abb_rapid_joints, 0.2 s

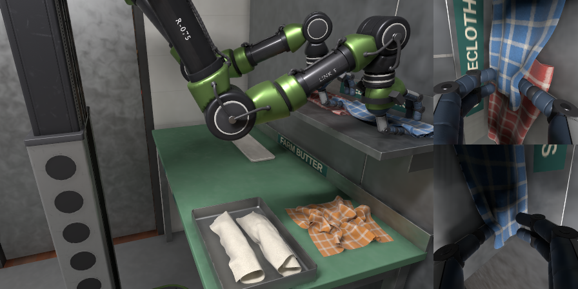R joints 11 20 102 2 -111 -10, 673 -316 1164, 76 0 -65, 65 0 76, 28, tips 0 -23 146, 12 22 147, -12 22 146. L joints -35 33 81 -6 -106 33, 673 -101 1176, 76 0 -65, -65 0 -76, 28, tips 0 23 146, 12 -22 147, -12 -22 147. Torso joints 818. Base. Camera 33 -810 1393, 29 88 -39, 95 -32 -1
T_ROB_R: MoveAbsJ [11.4,19.6,101.6,2.1,-111.4,-10.3], vmax, fine, tool0;
T_ROB_R: g_MoveTo 27.5;
T_ROB_R: Set_thumb [0.0,-22.9,145.6];
T_ROB_R: Set_index [11.5,21.7,146.7];
T_ROB_R: Set_middle [-11.5,21.8,146.3];
T_ROB_L: MoveAbsJ [-34.7,33.3,81.5,-6.0,-106.5,32.5], vmax, fine, tool0;
T_ROB_L: g_MoveTo 28.1;
T_ROB_L: Set_thumb [0.0,23.3,145.7];
T_ROB_L: Set_index [11.5,-22.0,146.8];
T_ROB_L: Set_middle [-11.5,-21.8,146.5];
Set_torso [817.8];
Set_base [0.0,0.0,0.0];

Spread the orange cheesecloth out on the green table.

T_ROB_R: g_MoveTo 28.0;
T_ROB_R: Set_thumb [0.0,-22.9,145.5];
T_ROB_R: Set_index [11.5,21.5,146.6];
T_ROB_R: Set_middle [-11.5,22.5,146.3];
T_ROB_L: MoveAbsJ [-34.6,33.1,81.7,-6.0,-106.6,32.5], vmax, fine, tool0;
T_ROB_L: Set_thumb [0.0,23.3,145.9];
T_ROB_L: Set_index [11.5,-21.7,146.8];
T_ROB_L: Set_middle [-11.5,-21.6,146.4];
Set_base [0.0,0.2,0.0];
